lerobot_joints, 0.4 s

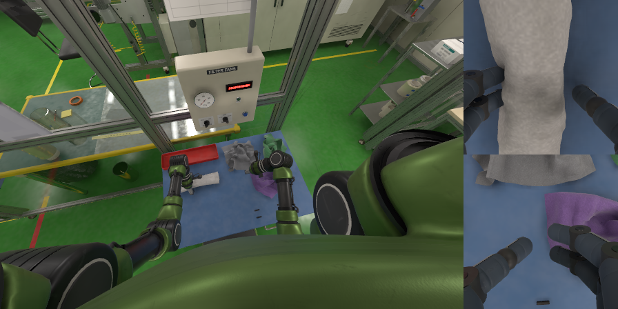R joints 13 -20 120 42 -94 77, 382 -207 969, 26 0 -97, 0 -100 0, 14, tips 0 -16 145, 12 15 146, -12 15 146. L joints -9 6 73 7 -113 8, 431 153 828, 9 -3 -100, -100 0 -9, 60, tips 0 38 145, 12 -40 146, -12 -37 147. Torso joints 787. Base. Camera 96 -15 1773, 45 -11 -88, -23 -97 0
{"right_j1.pos": 13.2, "right_j2.pos": -20.4, "right_j3.pos": 120.2, "right_j4.pos": 42.3, "right_j5.pos": -94.5, "right_j6.pos": 76.8, "right_grip.pos": 11, "right_thumb_x.pos": 0.0, "right_thumb_y.pos": -16.3, "right_thumb_z.pos": 145.2, "right_index_x.pos": 11.5, "right_index_y.pos": 15.1, "right_index_z.pos": 146.5, "right_middle_x.pos": -11.5, "right_middle_y.pos": 15.0, "right_middle_z.pos": 146.2, "left_j1.pos": -8.6, "left_j2.pos": 5.9, "left_j3.pos": 73.0, "left_j4.pos": 6.9, "left_j5.pos": -113.1, "left_j6.pos": 8.4, "left_grip.pos": 47, "left_thumb_x.pos": 0.0, "left_thumb_y.pos": 38.0, "left_thumb_z.pos": 145.5, "left_index_x.pos": 11.5, "left_index_y.pos": -40.2, "left_index_z.pos": 146.4, "left_middle_x.pos": -11.5, "left_middle_y.pos": -37.4, "left_middle_z.pos": 146.6, "t1.pos": 786.6, "forward.pos": 0.0, "left.pos": 0.0, "turn_left.pos": 0.0}

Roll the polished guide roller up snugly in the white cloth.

{"right_j1.pos": 3.9, "right_j2.pos": -19.7, "right_j3.pos": 117.5, "right_j4.pos": 41.0, "right_j5.pos": -86.9, "right_j6.pos": 82.3, "right_grip.pos": 12, "right_thumb_x.pos": 0.0, "right_thumb_y.pos": -16.4, "right_thumb_z.pos": 145.2, "right_index_x.pos": 11.5, "right_index_y.pos": 15.2, "right_index_z.pos": 146.4, "right_middle_x.pos": -11.5, "right_middle_y.pos": 15.2, "right_middle_z.pos": 146.1, "left_j1.pos": -7.3, "left_j2.pos": -1.6, "left_j3.pos": 89.1, "left_j4.pos": 6.1, "left_j5.pos": -111.8, "left_j6.pos": 7.0, "left_grip.pos": 40, "left_thumb_x.pos": 0.0, "left_thumb_y.pos": 32.6, "left_thumb_z.pos": 145.4, "left_index_x.pos": 11.5, "left_index_y.pos": -35.7, "left_index_z.pos": 146.4, "left_middle_x.pos": -11.5, "left_middle_y.pos": -32.9, "left_middle_z.pos": 146.6, "t1.pos": 786.6, "forward.pos": 0.1, "left.pos": 0.0, "turn_left.pos": 0.0}
